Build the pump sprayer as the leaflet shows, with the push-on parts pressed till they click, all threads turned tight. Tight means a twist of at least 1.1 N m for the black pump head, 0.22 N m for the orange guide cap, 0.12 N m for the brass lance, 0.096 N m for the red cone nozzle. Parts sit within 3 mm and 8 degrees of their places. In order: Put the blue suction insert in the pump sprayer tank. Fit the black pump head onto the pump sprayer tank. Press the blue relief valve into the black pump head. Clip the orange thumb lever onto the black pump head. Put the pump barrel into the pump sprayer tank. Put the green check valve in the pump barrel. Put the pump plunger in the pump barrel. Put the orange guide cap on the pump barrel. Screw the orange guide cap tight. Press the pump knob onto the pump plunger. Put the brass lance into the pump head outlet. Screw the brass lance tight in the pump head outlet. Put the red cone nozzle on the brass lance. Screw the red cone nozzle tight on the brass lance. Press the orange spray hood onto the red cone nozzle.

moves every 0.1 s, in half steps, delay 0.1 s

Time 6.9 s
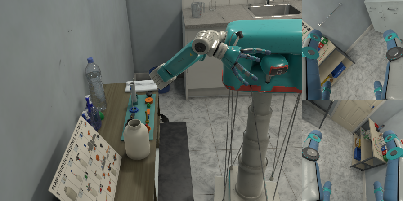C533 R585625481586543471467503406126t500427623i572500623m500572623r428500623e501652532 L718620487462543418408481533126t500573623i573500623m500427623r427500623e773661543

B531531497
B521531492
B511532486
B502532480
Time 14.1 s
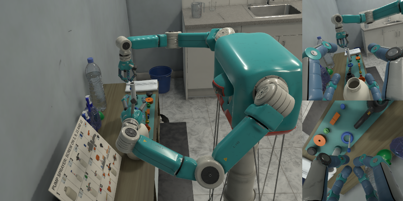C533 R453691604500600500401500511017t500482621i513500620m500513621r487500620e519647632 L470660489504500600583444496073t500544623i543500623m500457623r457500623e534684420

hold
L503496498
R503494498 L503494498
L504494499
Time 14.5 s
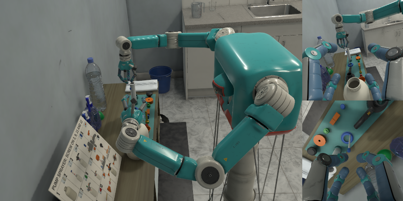C533 R453691604500600500401500511025t500480623i519500623m500519623r481500623e519647632 L470660488504500600583444497073t500544623i543500623m500457623r457500623e534684420

hold
hold
hold
R508514501t500503499i497500499m500497499r503500499
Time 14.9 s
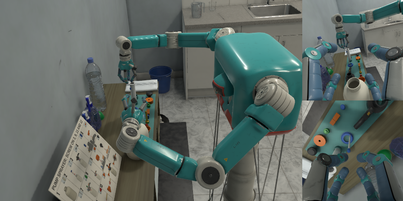C533 R453691604500600500401500511026t500480623i519500623m500519623r481500623e519647632 L470659488504500600583444497073t500544623i543500623m500457623r457500623e534684420

R512530504t500510496i488500495m500487495r512500495
R513538505t500504498i495500498m500495498r505500498
R512538504t500509496i487500494m500487494r513500494
R508536501t500496502i506500503m500506503r494500503
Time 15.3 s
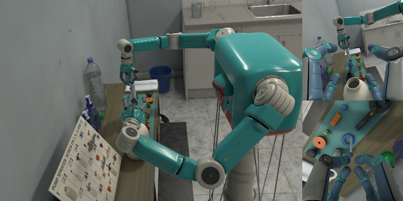C533 R455696605500600500401500511012t500487621i512500620m500512620r488500620e521650634 L470660488504500600583444497073t500544623i543500623m500457623r457500623e534684420

R503532500t500499502i503500503m500502503r497500503
R500518500t500499503i503500504m500503504r497500504
Rm500498502
Rt500504501i497500501m500496501r503500501
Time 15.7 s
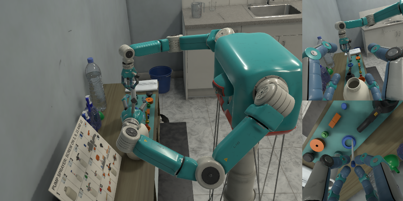C533 R455703605500600500401500511014t500486623i514500622m500514623r486500622e522653634 L470660488504500600583444497073t500544623i543500623m500457623r457500623e534684420

Rt500505500i496500500m500495500r504500500
Rt500505500i495500500m500494500r505500500
Rt500505500i495500500m500494500r505500500
Rt500500499i495500500m500499499r505500500
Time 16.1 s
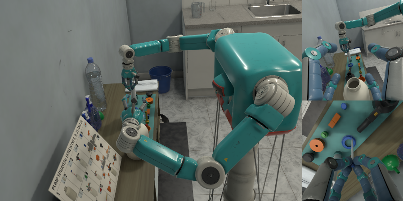C533 R455703605500600500401500511006t500491623i510500623m500510624r490500623e522653634 L470660488504500600583444497073t500544623i543500623m500457623r457500623e534684420

Rt500502499i498500499m500496498r502500499
R503498500t500514491i481500487m500479486r519500487
Rt500525483i468500472m500465471r532500472
Rt500530474i461500459m500459457r538500459
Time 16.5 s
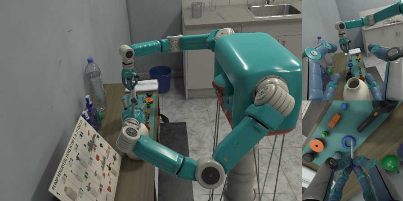C533 R455703605500600500401500511005t500491623i509500624m500509624r491500624e522653634 L470660488504500600583444497073t500544623i543500623m500457623r457500623e534684420

Ri462500461m500460458r537500461
R502492499
R502476499t500528476r537500463
R503456498497502500500
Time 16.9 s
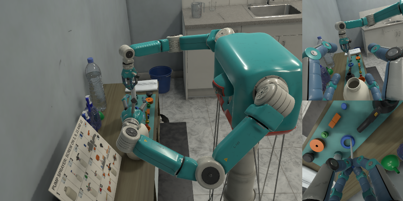C533 R456703605500600500401500511000t500493622i507500622m500507623r493500622e522653634 L470660488504500600583444497073t500544623i543500623m500457623r457500623e534684420

R506444488493506500500
R508440477486514500500
R515438455474526498500e499484506
R518438436465534495500
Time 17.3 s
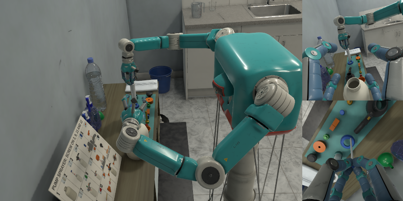C533 R456693602500600495401501516000t500493622i507500622m500507623r493500622e522650635 L470659488504500600583444497073t500544623i543500623m500457623r457500623e534684420

R521442429458538493500
R521450432456540489500
R517460441454542486500
R516472450450542481500
